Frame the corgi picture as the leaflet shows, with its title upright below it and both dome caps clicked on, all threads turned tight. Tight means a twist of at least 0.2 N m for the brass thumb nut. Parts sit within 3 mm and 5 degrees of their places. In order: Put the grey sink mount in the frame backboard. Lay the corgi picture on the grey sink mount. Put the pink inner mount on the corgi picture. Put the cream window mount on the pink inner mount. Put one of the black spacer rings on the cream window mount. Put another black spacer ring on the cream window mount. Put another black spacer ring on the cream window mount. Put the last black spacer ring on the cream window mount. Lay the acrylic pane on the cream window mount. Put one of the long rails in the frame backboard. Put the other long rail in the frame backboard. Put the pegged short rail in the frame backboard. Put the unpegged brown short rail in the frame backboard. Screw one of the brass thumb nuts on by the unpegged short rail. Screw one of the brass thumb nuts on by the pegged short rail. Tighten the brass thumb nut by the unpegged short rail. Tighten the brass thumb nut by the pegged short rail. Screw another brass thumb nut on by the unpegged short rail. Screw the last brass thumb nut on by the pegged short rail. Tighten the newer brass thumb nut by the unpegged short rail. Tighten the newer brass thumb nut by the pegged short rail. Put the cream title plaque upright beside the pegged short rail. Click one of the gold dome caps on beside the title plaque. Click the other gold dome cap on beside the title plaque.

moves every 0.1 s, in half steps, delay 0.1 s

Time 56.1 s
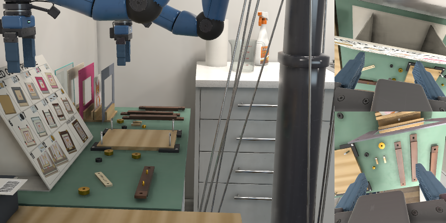C514 R464554651500600500507500600094e536519628 L411543535500600500507500600094e488501524

hold
E505491
E517470
E528451
E530447
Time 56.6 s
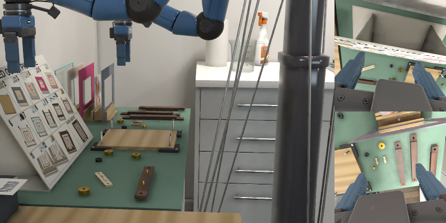C514 R463554651500600500507500600094e536519628 L411543535500600500507500600094e488501524

E521463
hold
hold
hold
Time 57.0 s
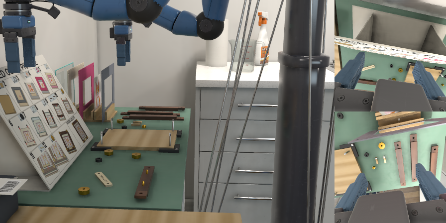C514 R464554651500600500507500600094e536519628 L411543535500600500507500600094e488501524

hold
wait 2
R500500500500494500460 L516508495500500500460
R498500502500486500460 L533520490500500500460
R498498504500478500460 L555532484500500500460
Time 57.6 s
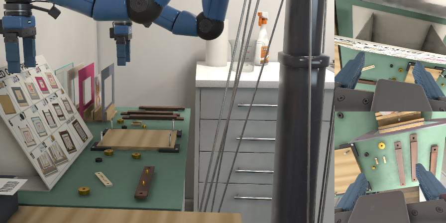C514 R463554651500600500505500600094e536519628 L412543534500600500507500600094e489502524

R498498504500472500500 L573542479500500500460
R496498504500468500460 L584550474500500500467
R494498506500466500460 L588552474
R494498506500466502471 L589552476
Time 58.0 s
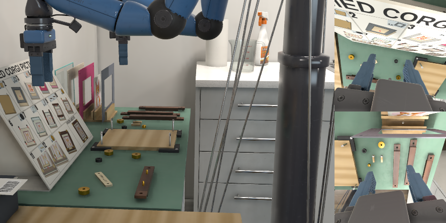C514 R463554652500600500484500599054e535519628 L427553530500600500507500600054e505511521

R494498506500466502500 L589552476
R496498506500464500500 L588552474
R496498506500464500500 L588552474
R494500506500466500500 L588550474
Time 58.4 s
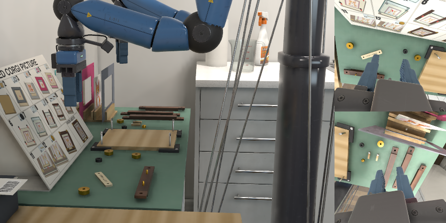C514 R461553654499600500458500591025e534519629 L447564524500600500507500600043e526518517

R494500506502466500500 L590550474
R496498506502466500500 L591550476
R496498506500464500500 L589550476
R494498506500464500500 L585546476
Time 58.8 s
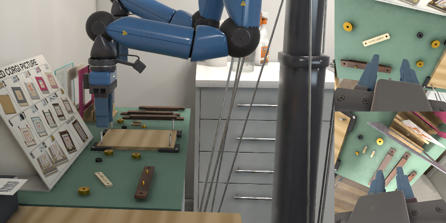C514 R460553655500600500436499576025e533518630 L467576519500600500507500600043e547520516

R494498506500466500500 L579542479
R494498506500466500500 L559532484
R494500506500466502500 L537520489
R494500506500464502500 L520510495
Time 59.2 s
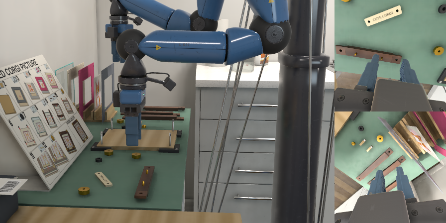C514 R459553657500600500417500556025e531518630 L483585514500600500507500600043e563518516

R496498506500464500500
R494498506500466500500
R494498506500466500500
R496498506502468500500
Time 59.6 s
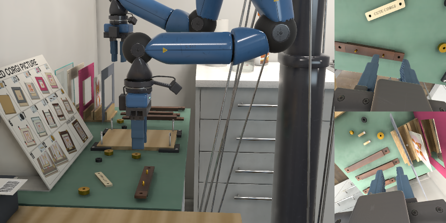C514 R458553658499600500405499531025e530518631 L486586514500600500507500600043e565518517

R496498506502470500500 L500500500
R496500504500478500500
R498500502500486500500
hold
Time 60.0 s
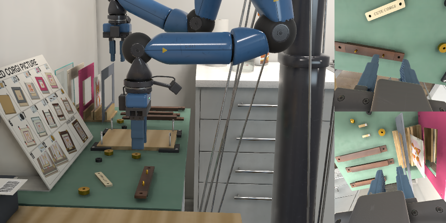C514 R457553659499600500400499510025e529517632 L486586514500600500507500600043e565518517

R500498500500498500500
hold
hold
B501499500
B506492500
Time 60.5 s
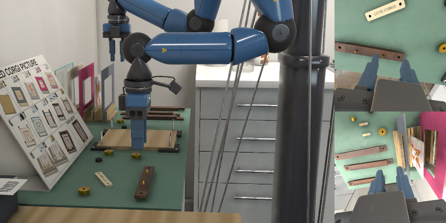C514 R457553659499600500400499506025e529517632 L486586514500600500507500600043e565518517

B514480500
B520470500
B522467499
B518473499
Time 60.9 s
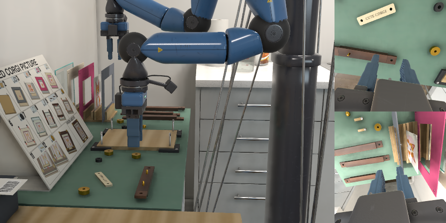C514 R453552666499600501400499507025e524517640 L482586520499600501507499600043e560518525

B510486500
hold
hold
hold
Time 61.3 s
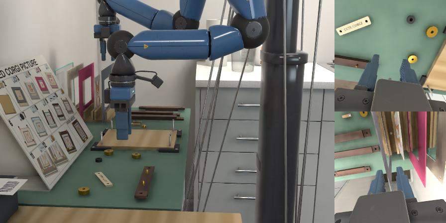C514 R446554678500600499400500507025e520517648 L475586532500600499507501600043e555518533

hold
hold
hold
hold
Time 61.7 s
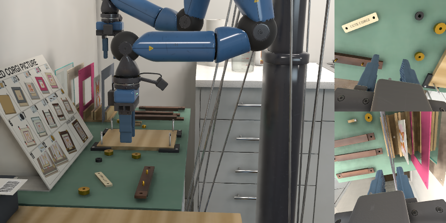C514 R449552674499600501400499507025e520517647 L477586528500600501507499600043e556518532

hold
hold
R507502485 L490506501500500500492 B500500500
R505516488500500502500 L471514516500500500500
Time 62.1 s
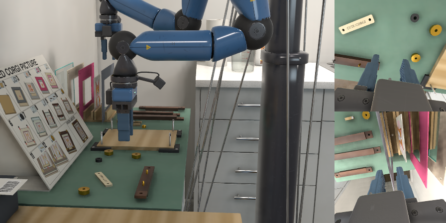C514 R448553675499600500400499507025e520517647 L476586529500600500507500600043e556518532

R500530498 L448520532
R496536504500500500500 L435528541
R498532502 L431532543
R502524498500500500475 L436530536
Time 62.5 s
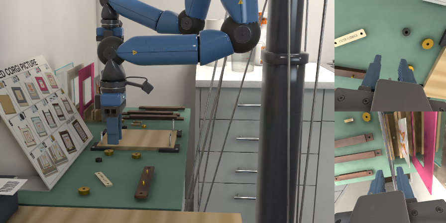C514 R448558674498600500400498507025e522518646 L466591535500600500507500600035e545520531

R502510496 L459530521502500502500
L482528507
R502498500 L496516502
hold
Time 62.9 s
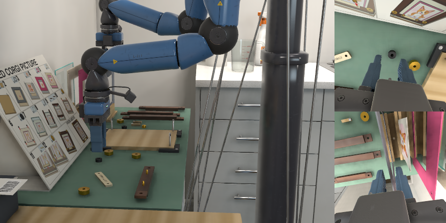C514 R448561674499600500400499507015e523518646 L456598541500600500507500600035e534520532

hold
hold
hold
R500498500
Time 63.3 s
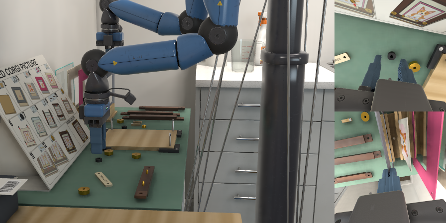C514 R448561674498600500400498507001e523518646 L456598541500600500507500600035e534520532

R500482500
R500466500
R500460500
R504464498
